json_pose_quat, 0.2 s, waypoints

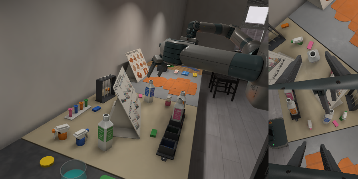R 528 -361 314, 13 32 -94, 93 -38 0, 47. L 681 -172 213, 37 -32 -87, -65 -76 0, 79. Base. Camera 396 1033 563, 31 -88 -36, -93 -36 9
{"right": {"position": [0.528, -0.361, 0.314], "rotation": [0.099, -0.817, -0.549, -0.147], "gripper": 0.047}, "left": {"position": [0.681, -0.172, 0.213], "rotation": [0.089, 0.908, -0.333, 0.237], "gripper": 0.079}, "base": [0.000, 0.000, 0.000]}

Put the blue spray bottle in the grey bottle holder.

{"right": {"position": [0.527, -0.360, 0.314]}, "left": {"position": [0.693, -0.177, 0.189], "rotation": [0.093, 0.901, -0.346, 0.243]}}
